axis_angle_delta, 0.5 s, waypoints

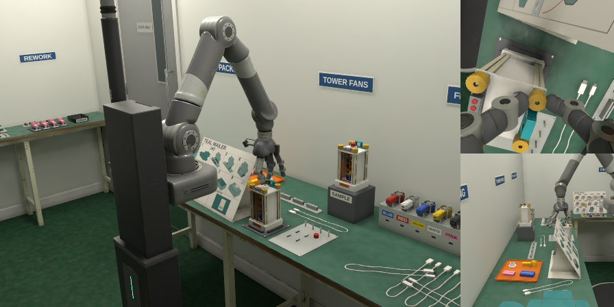R 500 56 195, 0 0 -100, 96 27 0, 16, tips 0 -21 175, 30 96 176, 0 18 178, -30 95 177. Base. Camera -709 -1259 881, 59 75 -31, 78 -63 -4

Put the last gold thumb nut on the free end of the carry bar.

position: -0.1 -0.6 4.0; rotation: 0.00 -0.02 -1.00 4.0; gripper: 0.2; thumb: 0.0 0.8 -0.2; index: 0.0 0.0 0.0; middle: 0.0 -1.3 -0.5; ring: 0.0 0.0 0.0
base: 0.0 0.0 0.0
